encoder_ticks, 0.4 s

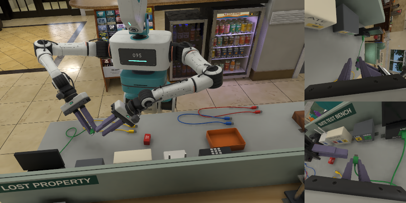R joints 113 56 -119 109 -68 37 33, 520 -135 100, 33 57 -75, 25 -82 -51, 19. L joints 92 31 -99 97 100 -27 -95, 535 -82 115, 27 -78 -57, 28 -51 82, 28. Torso joints 269. Base. Camera 1158 304 762, -79 -18 -59, -19 98 -5
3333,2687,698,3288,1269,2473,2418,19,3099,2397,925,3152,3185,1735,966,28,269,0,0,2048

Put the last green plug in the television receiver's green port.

3392,2537,622,3248,1051,2479,2612,0,3290,2483,787,3342,2945,1622,1313,28,270,0,0,2048
